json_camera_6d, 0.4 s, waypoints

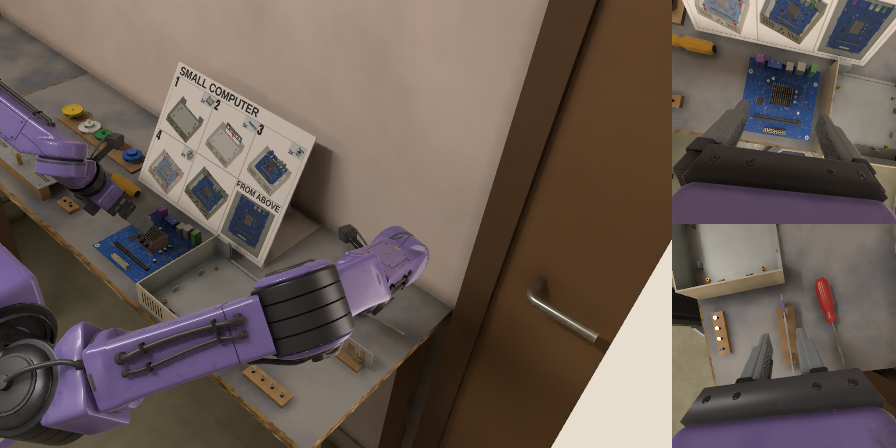R 13 150 1138, -39 48 78, 65 -46 61, 35. L -406 -22 1252, 25 42 87, 76 47 -45, 94. Base. Camera 974, 8 -75 -66
{"right": {"position": [0.013, 0.150, 1.138], "rotation": [-0.650, -0.749, 0.131, 0.650, -0.458, 0.606], "gripper": 0.035}, "left": {"position": [-0.406, -0.022, 1.252], "rotation": [0.602, -0.773, 0.202, 0.758, 0.472, -0.450], "gripper": 0.094}, "base": [0.000, 0.000, 0.000]}

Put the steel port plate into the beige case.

{"right": {"position": [-0.003, 0.195, 1.195], "rotation": [-0.645, -0.752, 0.136, 0.656, -0.453, 0.604], "gripper": 0.030}, "left": {"position": [-0.392, 0.010, 1.321], "rotation": [0.608, -0.769, 0.197, 0.751, 0.477, -0.456], "gripper": 0.062}, "base": [0.000, 0.000, 0.000]}
